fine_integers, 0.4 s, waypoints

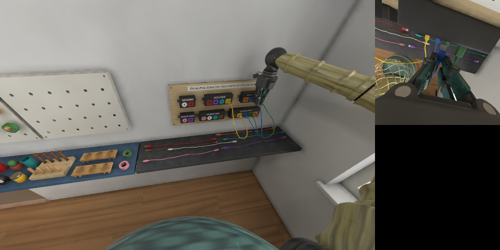R 737 -516 1059, 0 0 -100, 2 -100 0, 14. Base. Camera 134 -12 1433, 76 -10 -65, -13 -99 0
73688,-51602,105927,31381,340,-13,1390,0,0,0

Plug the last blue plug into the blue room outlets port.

75050,-51405,104986,31335,353,0,0,-18,0,-5
